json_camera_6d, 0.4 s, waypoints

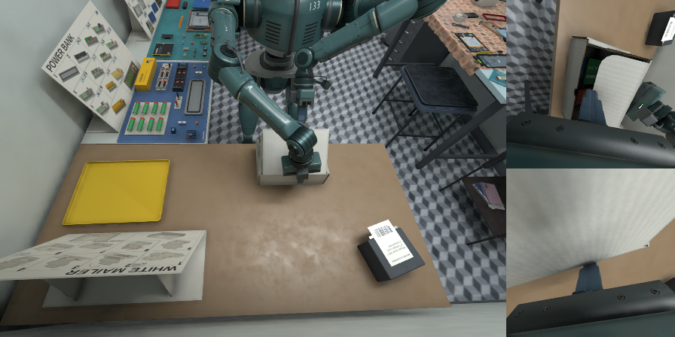R 158 35 756, 16 50 85, 99 -12 -11, 0. L 163 -152 786, -1 92 40, 6 40 -92, 0. Base. Camera 726, 4 -51 -86
{"right": {"position": [0.158, 0.035, 0.756], "rotation": [-0.048, -0.857, 0.512, 0.986, -0.123, -0.113], "gripper": 0.000}, "left": {"position": [0.163, -0.152, 0.786], "rotation": [0.998, -0.011, 0.061, 0.060, 0.398, -0.915], "gripper": 0.000}, "base": [0.000, 0.000, 0.000]}

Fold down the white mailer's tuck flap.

{"right": {"position": [0.159, 0.034, 0.759], "rotation": [-0.051, -0.861, 0.506, 0.986, -0.125, -0.113], "gripper": 0.000}, "left": {"position": [0.164, -0.126, 0.775], "rotation": [0.998, -0.012, 0.059, 0.056, 0.519, -0.853], "gripper": 0.000}, "base": [0.000, 0.000, 0.000]}
